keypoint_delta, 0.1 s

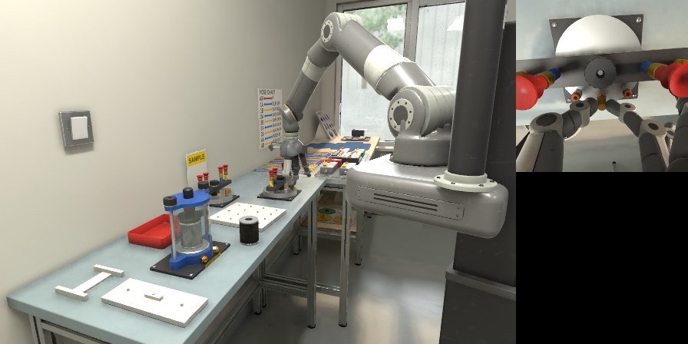R 135 340 1317, 2 100 3, 49 -3 87, 10, tips 0 -18 176, 30 111 168, 0 15 178, -30 112 168. Base. Camera 1257, -1 22 98, 100 3 0

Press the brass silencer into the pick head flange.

R500500500504500510494501492t500503499i500501500m500494498r500505496 B500500500
